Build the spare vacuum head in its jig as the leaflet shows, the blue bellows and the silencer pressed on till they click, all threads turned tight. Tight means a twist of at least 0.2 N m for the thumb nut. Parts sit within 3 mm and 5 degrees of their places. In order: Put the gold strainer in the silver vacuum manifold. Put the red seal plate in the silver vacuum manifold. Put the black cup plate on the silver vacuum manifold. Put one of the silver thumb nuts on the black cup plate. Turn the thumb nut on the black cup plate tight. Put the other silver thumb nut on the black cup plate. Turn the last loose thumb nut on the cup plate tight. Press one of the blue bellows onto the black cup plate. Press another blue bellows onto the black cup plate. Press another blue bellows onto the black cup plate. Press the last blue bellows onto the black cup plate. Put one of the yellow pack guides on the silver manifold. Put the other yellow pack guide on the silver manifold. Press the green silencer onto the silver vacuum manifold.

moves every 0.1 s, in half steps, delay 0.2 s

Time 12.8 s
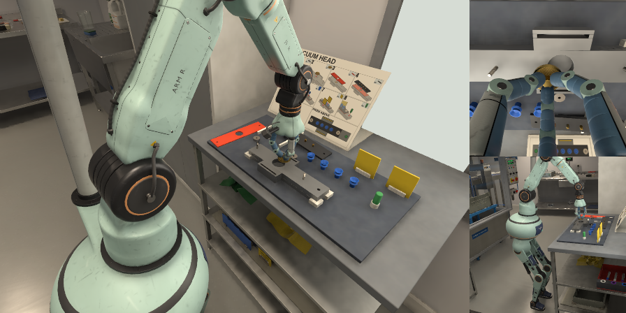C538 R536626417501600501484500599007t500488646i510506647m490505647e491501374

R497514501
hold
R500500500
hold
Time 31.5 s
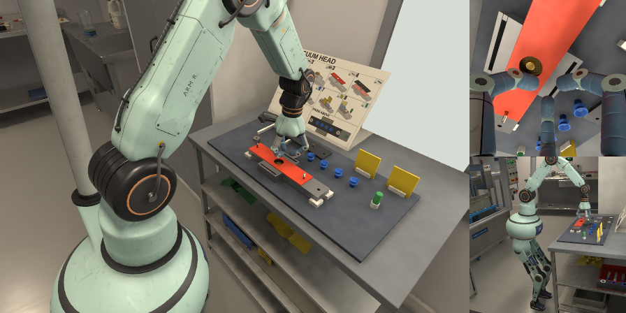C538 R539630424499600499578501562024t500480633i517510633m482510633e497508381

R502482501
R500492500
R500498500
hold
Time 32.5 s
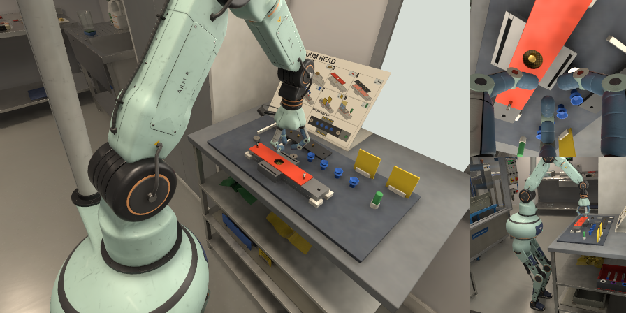C538 R539624424500600500578500562031t500476636i520512636m480512636e493504378

Rt500462501i531518501m469518501
Rt500480497i519511497m481511497
hold
hold
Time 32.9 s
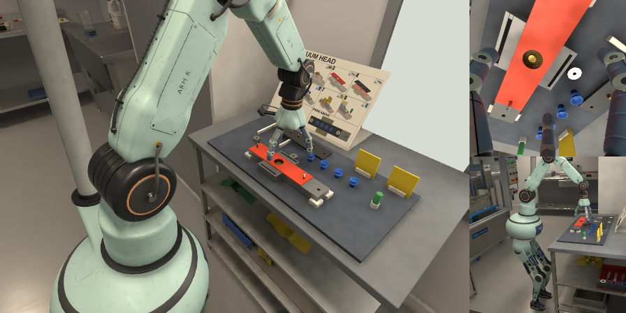C538 R539624424500600500578500562136t500423648i566538648m434538649e493504378

hold
R507500511t500508501i493496500m507496500
R515502527t500515500i490494500m510494500
R528506548501498503500t500512500i491494500
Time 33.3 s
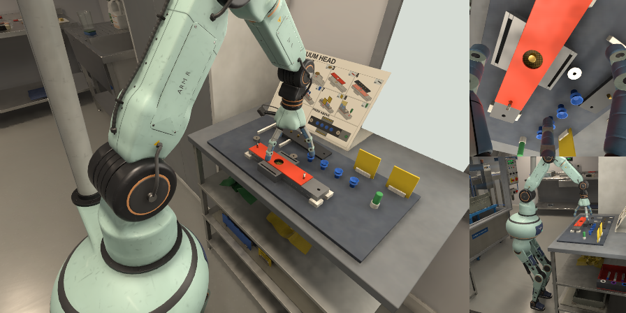C538 R540624424500600500578500562142t500418646i571541647m429541647e493504378

R539508568502496504500t500508499i491495499m508495499
R547508579504496505500t500505499i491495499m509495499
R547508584504496505500t500504500i491495500m509495500
R548510585505496503500t500505500i491495500m510494500
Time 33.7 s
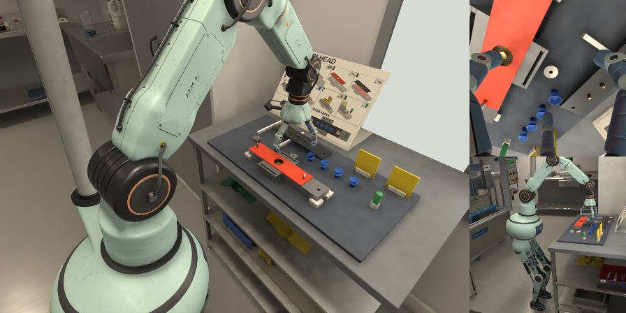C538 R546625436498600501577501563118t500433647i558533647m442534647e498510384

R548510585505496503500t500506500i495497500m504498500
R545510578505496503500t500508500i496498500m504498500
R541508569503496502500t500501500
R529506551t500500501i493496500m507496500
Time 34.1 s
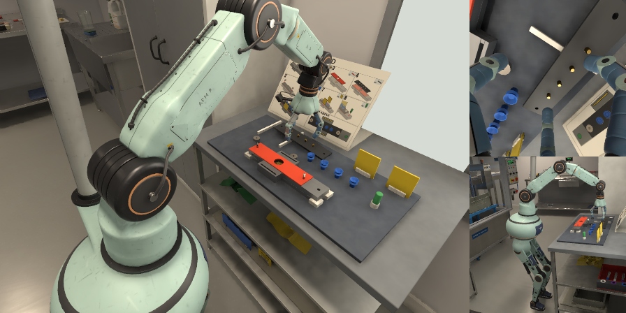C538 R557627454495600503575502566099t500440647i549528647m451528647e506525394

R519504531t500501500i499499500m502499500
R508502514503500499500t500505500
Rt500506500i496498500m504498500
R500500500t500503500i501501500m499501500
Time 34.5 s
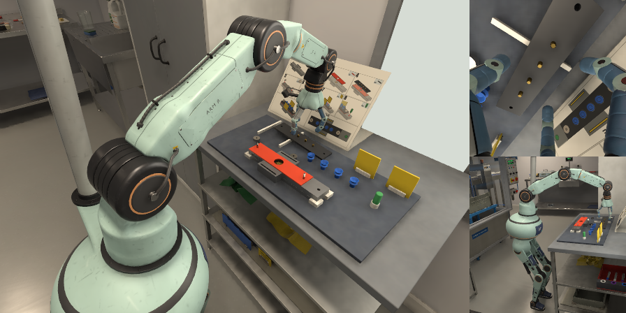C538 R562628464494600504574502567092t500441647i545526647m455526647e510538400

hold
R500502500
R497512498500504500500
R493524496500508500500
R493532496500508500500
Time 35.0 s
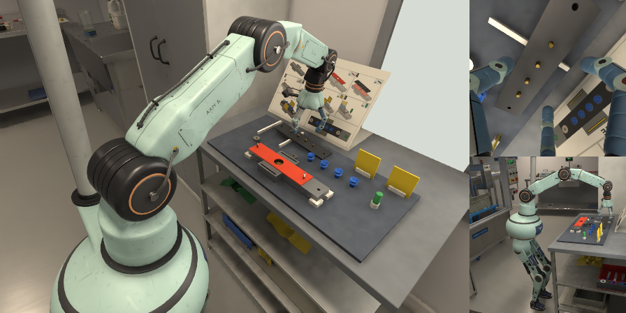C538 R562628464494600505574501567091t500446647i546527647m454527647e510538400

R497534498
R498530499500502500500
R500524500
R500518500
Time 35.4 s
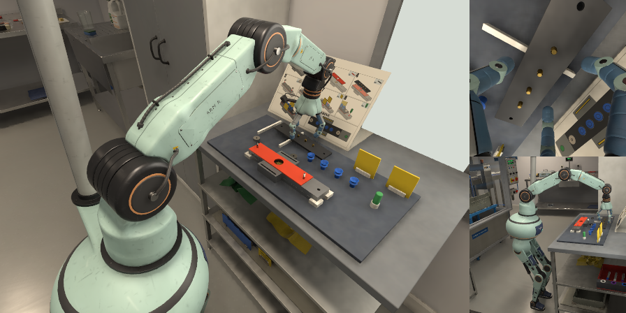C538 R561635463494600505577501563091t500446647i547527647m454527647e511540401

R500514500
R500508500
hold
hold
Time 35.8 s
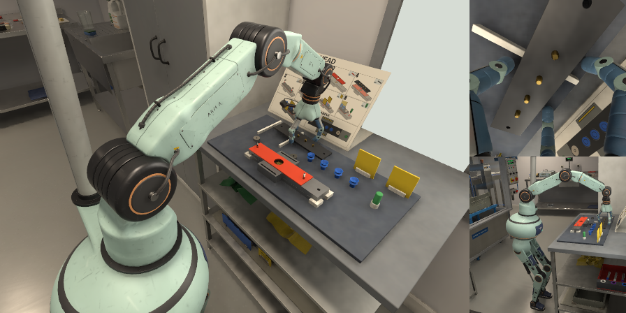C538 R561639464494600505578501563091t500446647i547527647m454527647e511542402

Rt500504500i496497500m504497500
hold
Rt500504500
Rt500505500i496498500m504498500
Ri496498500m504498500
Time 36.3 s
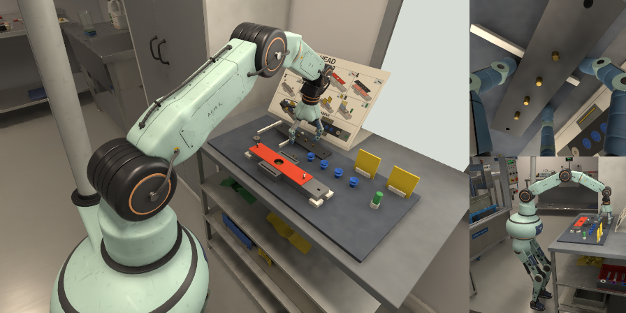C538 R561639464494600505578501563086t500449647i544525647m456525647e511542402

Rt500500499i496498500m504498500
Rt500499500i496497500m504497500
Ri496497500m500500499
Ri496497500m499500500
Rt500503499i498498499m503498499
Rt500508499i493496499m509494499
Rt500512498i489493497m514492497
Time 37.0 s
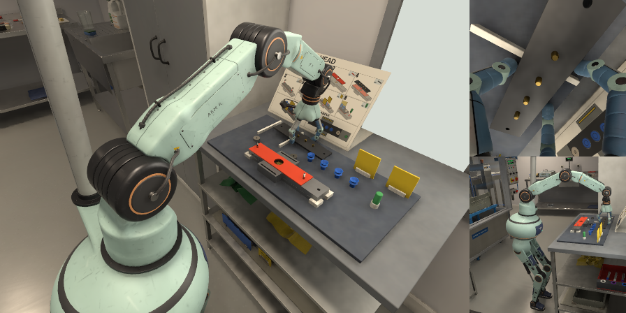C538 R561639464494600505578501563077t500450647i538522647m461523646e511542402

R500498500t500512499i489493498
R500494500t500514498i490491497m509492498
R500488500t500515498i493491498m505491499
R500486500t500513498i494490498
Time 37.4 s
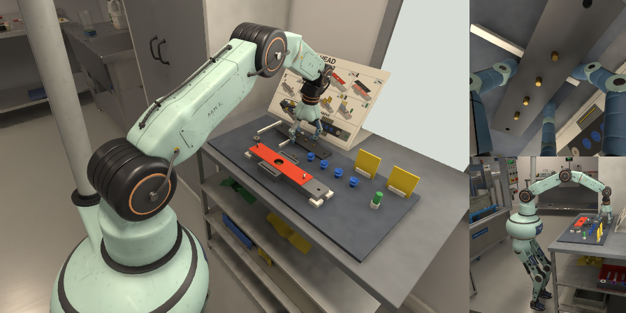C538 R561639463494600505578501563067t500452646i532521646m469521645e511542402

R500484500i495490498
R500480500i496489498m504490498
R500476500
R500474500
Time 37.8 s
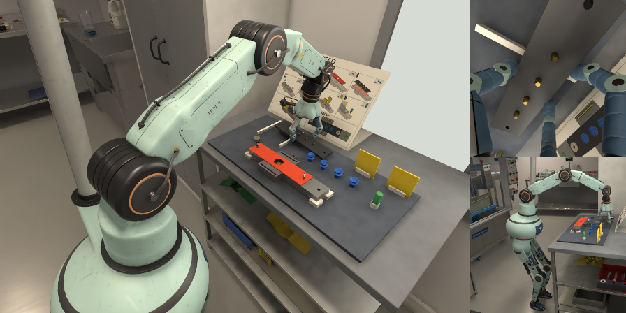C538 R561637464494600505578501563066t500452646i531521646m469521646e511540401

R500472500i496489498m503490498
R500470500
R500470500
R500474500i497489499m502490499
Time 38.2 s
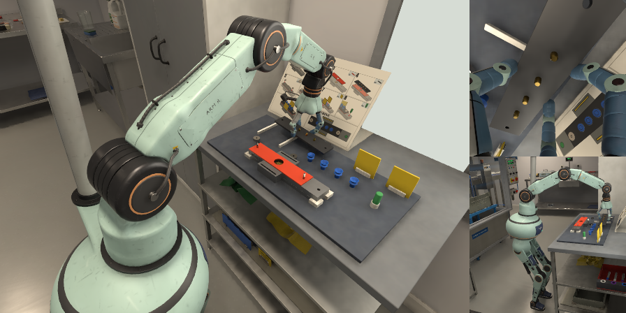C538 R561632464494600505578501563066t500451646i532520646m469520646e510538400

R500480500
hold
hold
hold
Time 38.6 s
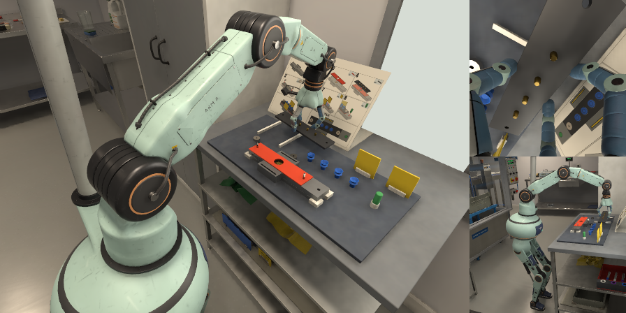C538 R561626464494600505578501563066t500451646i532520646m469519646e509535399

R491498488
R479498472
R464494450498500499500
R453494432495500497500
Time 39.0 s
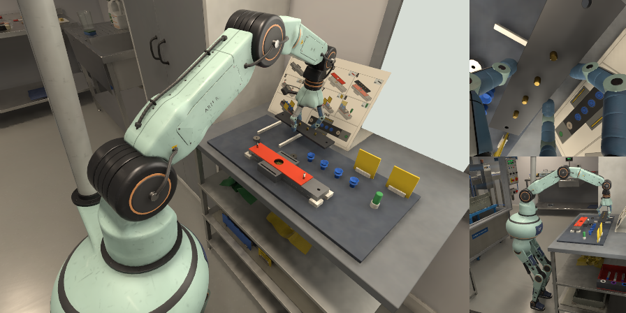C538 R561626463494600505578501563066t500451646i532520646m468519646e509534399

R446492421493500496500
R441494418493500496500
R439496417493500496500
R440498415493498496500
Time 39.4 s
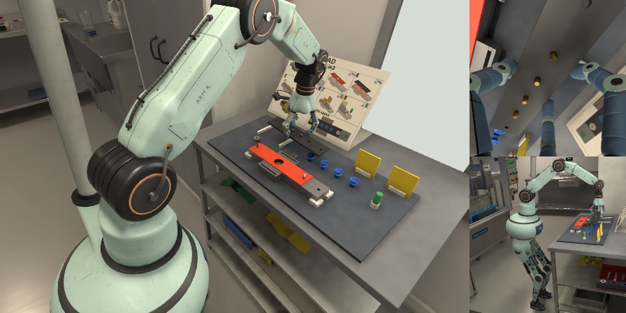C538 R551625449496600503578501563066t500451646i532519646m468519646e503520391

R445502423493498496500
R452504434494500499500
R467506456i497490498m501490498
R485506478497500501500
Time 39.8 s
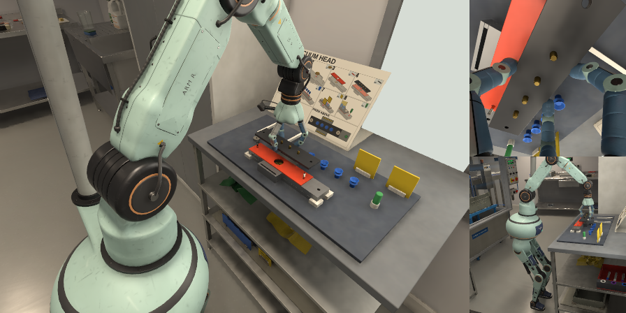C538 R539625432500600499577500563066t500451646i532519646m469519646e494507382

R497504494
hold
R500500500
hold
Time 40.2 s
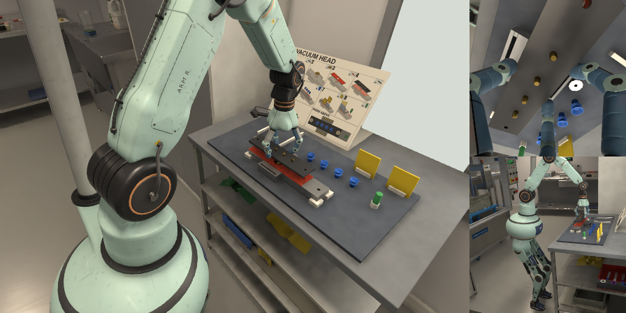C538 R534626425500600498577501563066t500450646i532519646m468519646e492504380

R500500500
R500504500501500498500
R499510502502500497500
R499510502
R500508500501498498500
